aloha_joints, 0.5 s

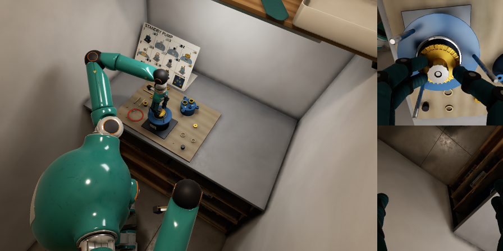R joints -5 140 76 104 -39 104 154, 325 -181 358, 0 0 -100, 0 100 0, 126, tips 0 -75 146, 12 74 147, -12 74 147. L joints 93 129 -64 128 -66 84 67, 319 431 156, 0 0 -100, 74 67 0, 30, tips 0 24 145, 12 -23 147, -12 -23 147. Torso joints 401. Base. Camera 241 -353 1145, 18 55 -82, 98 -16 11
[1.629, 2.243, -1.120, 2.226, -1.145, 1.470, 1.162, 0.24, 0.000, 0.024, 0.145, 0.012, -0.023, 0.147, -0.012, -0.023, 0.147, -0.095, 2.448, 1.334, 1.816, -0.676, 1.811, 2.689, 1.00, 0.000, -0.075, 0.146, 0.012, 0.074, 0.147, -0.012, 0.074, 0.147, 0.401, 0.000, 0.000, 0.000]

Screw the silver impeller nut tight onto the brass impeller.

[1.540, 2.263, -1.053, 2.225, -1.124, 1.439, 2.066, 0.16, 0.000, 0.019, 0.145, 0.012, -0.017, 0.146, -0.012, -0.018, 0.147, -0.094, 2.448, 1.335, 1.816, -0.676, 1.812, 2.689, 1.00, 0.000, -0.075, 0.146, 0.012, 0.074, 0.147, -0.012, 0.074, 0.147, 0.400, 0.000, 0.000, 0.000]
